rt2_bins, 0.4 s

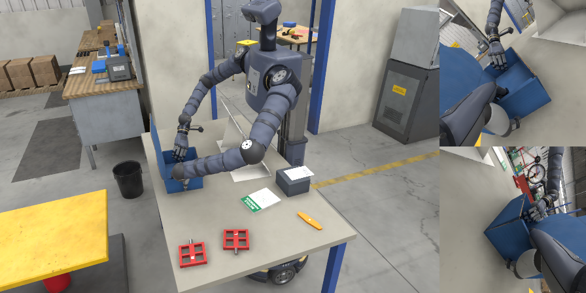R 496 -102 841, 44 14 -89, 0 99 16, 5, tips 17 38 123, 20 58 125, 4 58 124, -13 59 121, -28 61 109. L 514 143 845, -1 -16 -99, 5 99 -16, 23, tips 15 -30 123, 21 -68 125, 4 -69 125, -12 -72 121, -28 -67 109. Base. Camera 634 1272 1720, -22 -83 -51, -96 28 -5

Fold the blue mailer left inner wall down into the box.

0 128 128 128 128 128 128 254 128 128 128 128 128 128 128 128 128 128 128 128 128 128 128 128 131 128 128 128 128 235 128 125 127 128 131 127 128 130 127 128 130 127 128 129 128 128 128 128
